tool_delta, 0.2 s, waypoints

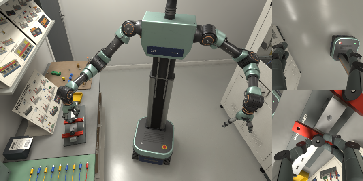R -418 947 780, -4 100 1, -69 -2 -72, 25, tips 0 -22 145, 12 21 147, -12 20 146. L 636 908 682, 0 100 0, -98 0 19, 126, tips 0 75 145, 12 -74 147, -12 -74 147. Base. Camera 1046, 1 66 75, 100 -1 0

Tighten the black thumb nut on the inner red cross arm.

R502501501502499544483t500503500i500497500m500498500 L500500500 B500500500
